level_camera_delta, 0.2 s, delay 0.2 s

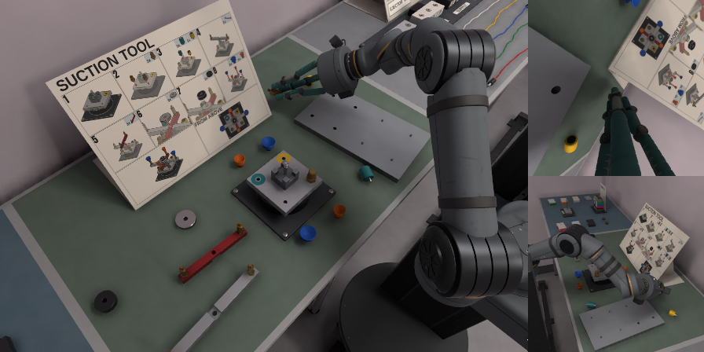R 45 625 717, -78 57 25, -53 -39 -75, 19. Camera 675, 0 82 58, 100 0 0

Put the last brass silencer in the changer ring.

R500411479514493492481
